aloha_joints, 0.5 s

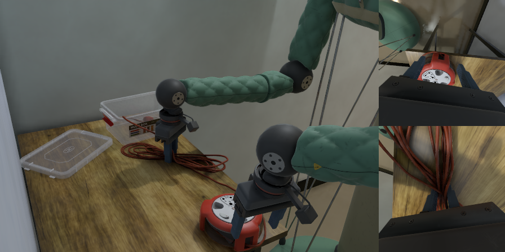R joints 7 2 -26 91 5 -96 58, 625 -20 772, 0 0 -100, 52 86 0, 23. L joints -6 60 -33 117 51 -64 145, 466 375 841, 6 -20 -98, 96 28 0, 78. Torso joints 946. Camera 657 898 1326, -8 -90 -44, -100 8 3
[-0.100, 1.053, -0.568, 2.038, 0.892, -1.121, 2.527, 0.71, 0.128, 0.031, -0.458, 1.584, 0.083, -1.683, 1.006, 0.21, 0.946]

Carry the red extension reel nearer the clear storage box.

[-0.087, 0.994, -0.593, 1.981, 0.854, -1.113, 2.506, 0.71, 0.127, 0.032, -0.458, 1.583, 0.084, -1.679, 1.004, 0.13, 0.946]
